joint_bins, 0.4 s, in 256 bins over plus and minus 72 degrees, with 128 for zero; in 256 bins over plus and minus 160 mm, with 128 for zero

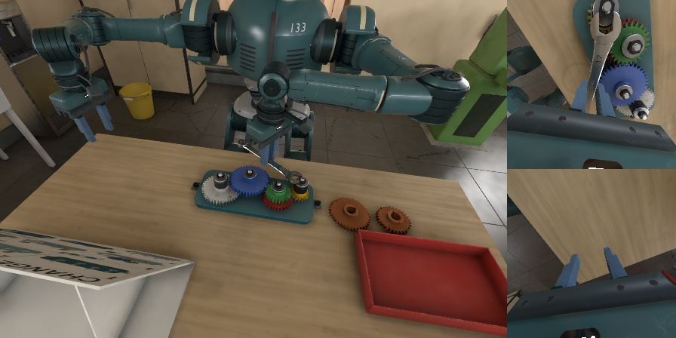R joints 84 85 -76 114 -87 99 -47, 365 -410 120, -1 0 -100, 97 -25 -1, 46. L joints 91 22 -90 117 -89 90 150, 338 27 78, -1 0 -100, 82 -57 -1, 17. Torso joints 359. Base. Camera 822 56 502, -71 -10 -69, -16 99 3

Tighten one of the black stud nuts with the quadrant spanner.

128 128 128 128 128 128 128 106 128 131 128 131 128 128 121 0 128 128 128 128
